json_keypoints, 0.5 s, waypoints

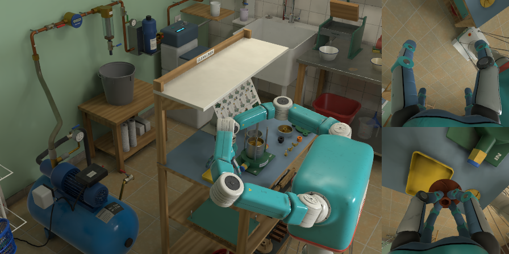R 526 -133 105, 0 0 -100, -88 47 0, 15, tips 0 -14 123, 14 0 123, 0 14 123, -15 0 123. L 417 179 312, 0 0 -100, 0 -100 0, 126, tips 0 73 123, 73 0 123, 0 -73 123, -73 0 123. Base. Camera -155 1532 1486, 39 -74 -55, -88 -47 0
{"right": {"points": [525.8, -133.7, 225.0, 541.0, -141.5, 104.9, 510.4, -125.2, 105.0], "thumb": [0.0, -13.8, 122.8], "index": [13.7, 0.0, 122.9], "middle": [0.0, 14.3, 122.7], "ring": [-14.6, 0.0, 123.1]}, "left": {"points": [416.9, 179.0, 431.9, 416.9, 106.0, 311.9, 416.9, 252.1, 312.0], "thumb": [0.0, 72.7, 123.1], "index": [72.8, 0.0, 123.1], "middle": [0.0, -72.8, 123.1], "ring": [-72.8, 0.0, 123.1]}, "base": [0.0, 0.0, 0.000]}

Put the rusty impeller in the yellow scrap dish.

{"right": {"points": [576.6, -121.3, 203.5, 586.9, -125.3, 83.6, 568.1, -116.9, 83.4], "thumb": [0.0, -0.7, 115.6], "index": [-4.4, 0.0, 112.1], "middle": [0.0, -3.5, 112.7], "ring": [5.1, 0.0, 111.9]}, "left": {"points": [416.6, 179.1, 432.1, 416.6, 106.1, 312.0, 416.6, 252.2, 312.1]}, "base": [-0.2, 0.0, 0.000]}
